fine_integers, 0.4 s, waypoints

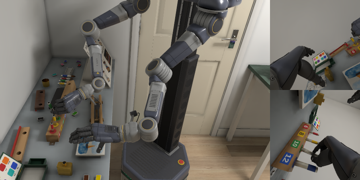R 651 -171 94, 66 -66 -36, 73 68 8, 2, tips 13 35 124, 16 58 125, 7 45 63, -10 43 56, -22 42 51. L 691 147 151, 48 -43 -76, -57 51 -65, 96, tips 15 12 123, 21 -106 124, 4 -106 125, -13 -107 122, -28 -104 102. Base. Camera 1025 670 788, -62 -56 -54, -70 71 7
65098,-17100,9422,8316,17832,-4681,158,1345,3512,12374,1588,5794,12515,672,4545,6255,-1038,4287,5608,-2202,4168,5100,69061,14734,15100,-11048,24772,-9123,9600,1502,1200,12308,2111,-10568,12423,398,-10622,12529,-1255,-10690,12155,-2815,-10438,10221,0,0,0

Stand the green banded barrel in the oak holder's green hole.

65042,-17027,8780,8323,17812,-4651,27,1645,4612,12074,1752,4777,12172,668,4551,6254,-1075,4243,5569,-2162,4164,5094,69072,14728,15088,-11047,24774,-9115,9600,1501,1195,12309,2112,-10562,12425,398,-10616,12531,-1257,-10692,12153,-2816,-10435,10223,8,17,1
